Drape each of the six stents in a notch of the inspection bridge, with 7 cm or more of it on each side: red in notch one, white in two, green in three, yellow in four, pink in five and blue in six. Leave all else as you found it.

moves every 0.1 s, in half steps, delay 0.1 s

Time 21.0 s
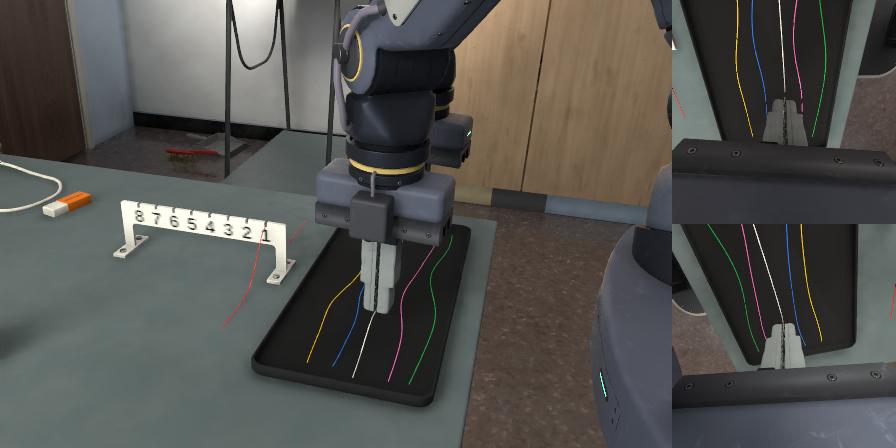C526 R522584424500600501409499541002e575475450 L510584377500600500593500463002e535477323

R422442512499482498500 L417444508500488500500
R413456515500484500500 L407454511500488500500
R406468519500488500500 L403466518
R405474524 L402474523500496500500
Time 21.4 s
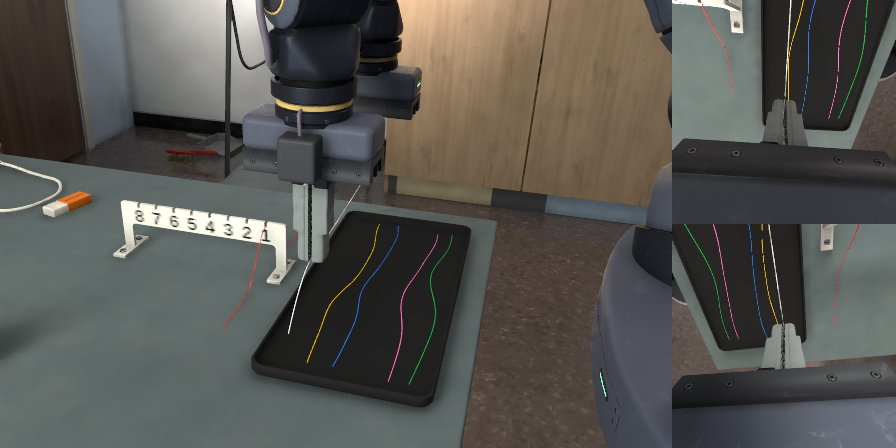C526 R506573427500600500404500530002e572477451 L493573379500600500596500471002e533478322

R407480525 L407482525
R417484522501500502500 L415484523
R434486517 L435486519
R458490512 L458492512
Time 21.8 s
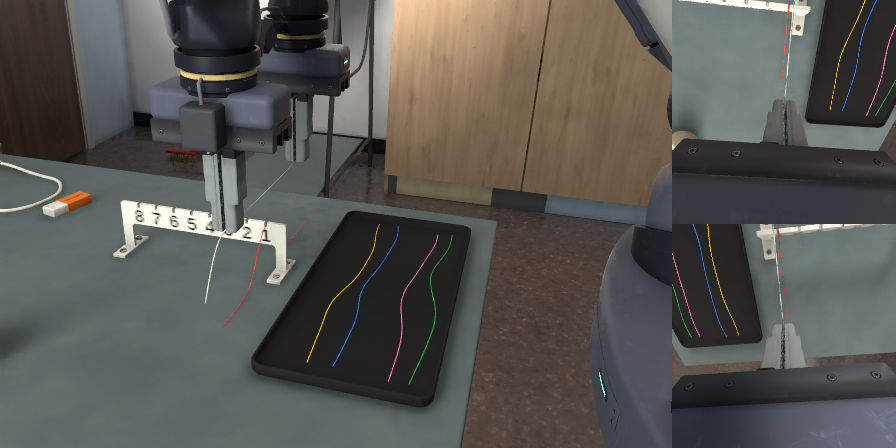C526 R487569432501600500404501528002e560484450 L474569385501600500596499472002e524485328

R481494506 L481494506
hold
hold
hold
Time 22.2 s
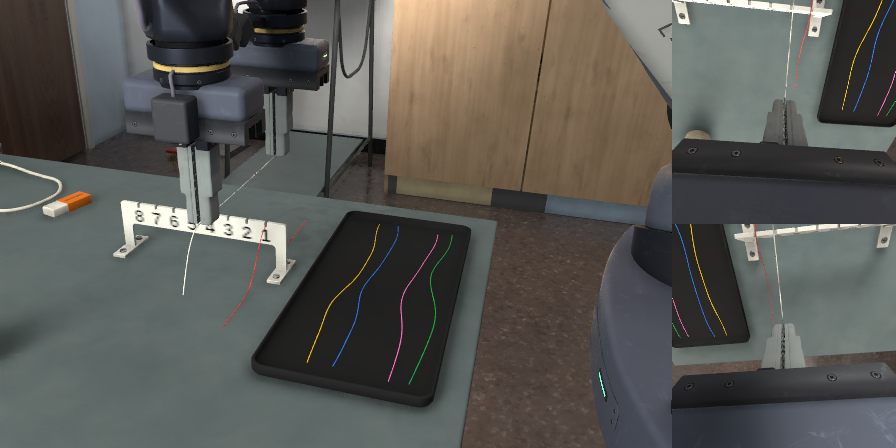C526 R483569433500600500404500528002e557487449 L470568386501600500596500472002e521488331

R502510499 L502512499
R502522499 L502524499
R502530499 L502530499
R502530499 L502528499
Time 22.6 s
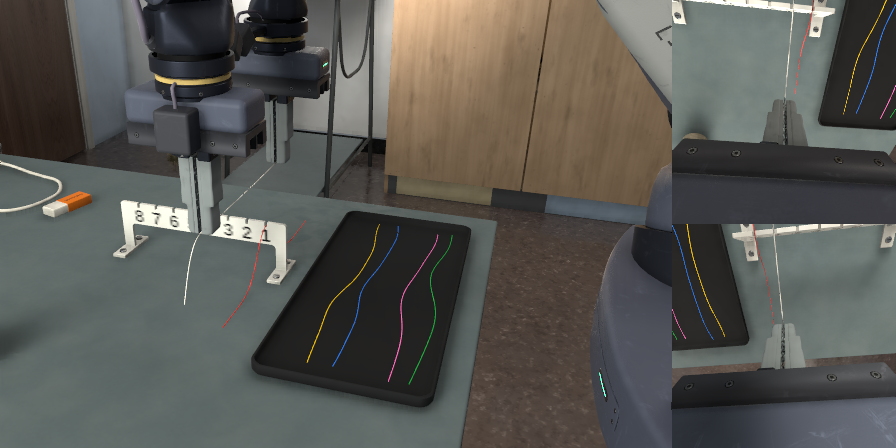C526 R483571433500600500404500528002e556488449 L470572386500600500596500472002e521488331

R502530499 L502530499
R502530499 L502530499
R502530499 L502532499
R501532498 L502532501
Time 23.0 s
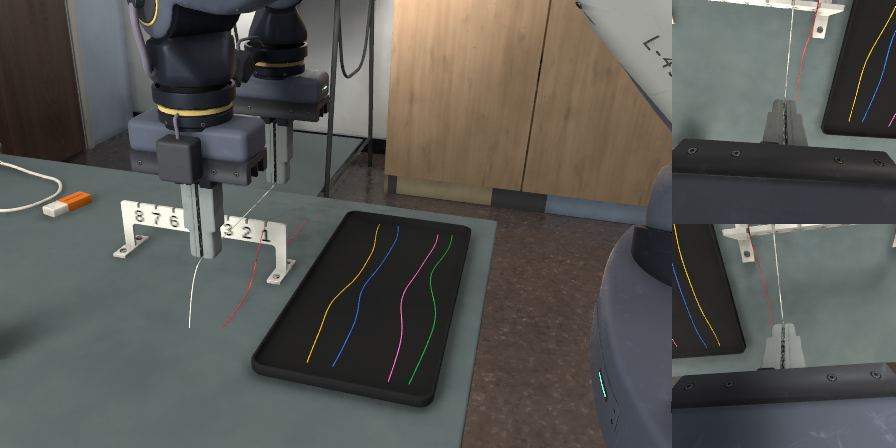C526 R483578433500600500404500528002e554489450 L470578386500600500596500472002e519490332

R500542492 L504542507
R498552486 L506552513
R496550480 L508550519
R496540480500500500509 L508540519500500500509
